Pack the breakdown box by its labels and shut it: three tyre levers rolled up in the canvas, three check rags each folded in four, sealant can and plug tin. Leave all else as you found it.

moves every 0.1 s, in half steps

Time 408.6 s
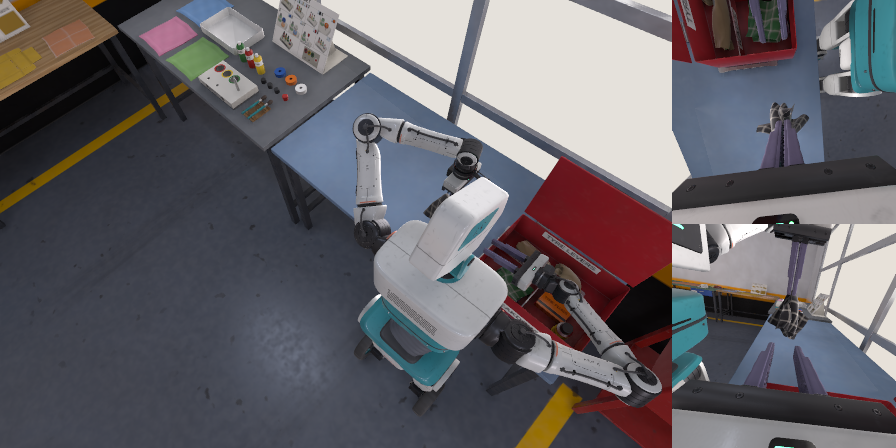C561 R610822397431518570571500570036e670786280 L581801428500600500428499430003e511734455

hold
hold
hold
hold
hold
hold
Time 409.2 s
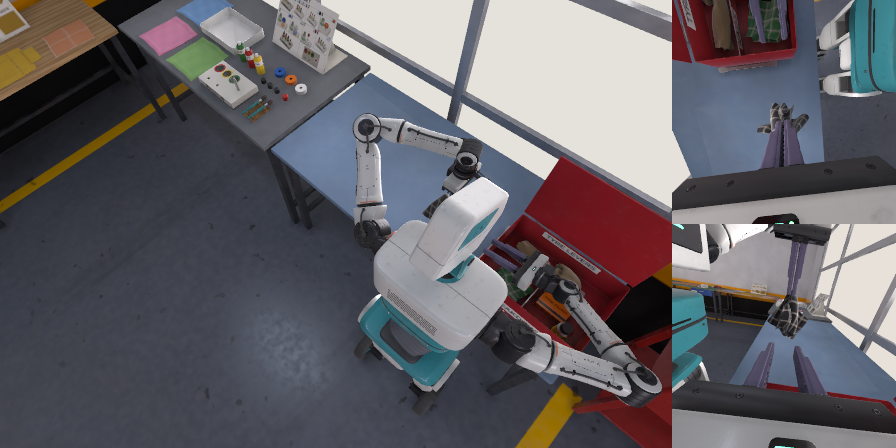C561 R610822397431518570571500570036e670786280 L581801428500600500428499430003e511734455

hold
hold
hold
hold
hold
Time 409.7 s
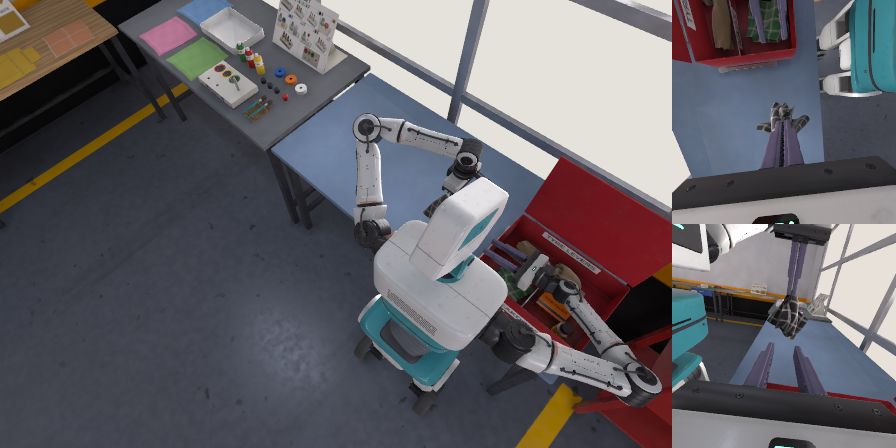C561 R610822397431518570571500570036e670786280 L581801428500600500428499430003e511734455

hold
hold
hold
hold
hold
